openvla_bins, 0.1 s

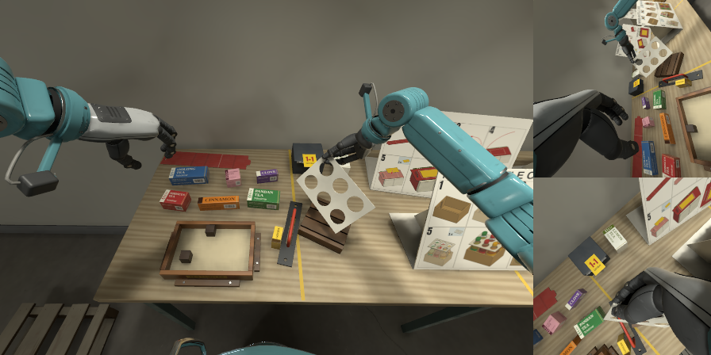R 172 -57 613, -80 30 52, 60 34 73, 0, tips 16 41 124, 24 53 125, 6 53 126. L -217 -39 411, -16 41 90, -79 49 -36, 42, tips 15 -18 125, 24 -75 125, 6 -75 125. Base. Head 0 48. Camera 647, 0 -67 -74

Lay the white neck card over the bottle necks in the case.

123 127 123 128 128 143 0 128 128 128 128 128 128 128 128 128 128 128 128 128 128 128 110 128 128 128 128 128 128 128 128 128 128 128 128 128 128
